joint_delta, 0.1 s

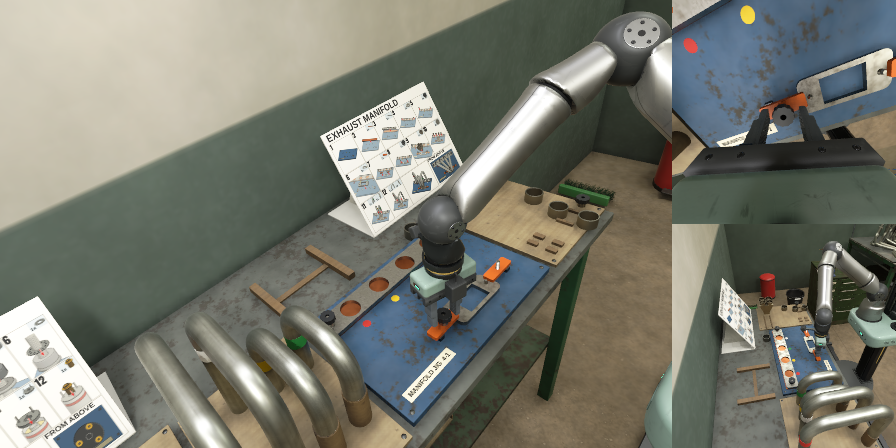R joints 17 50 62 111 -56 55 -91, 462 228 47, 0 0 -100, -27 -96 0, 42. Torso joints 535. Base. Camera 133 662 675, 67 -47 -58, -66 -74 -16

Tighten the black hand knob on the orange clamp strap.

R505508509500490506455500 B500500500
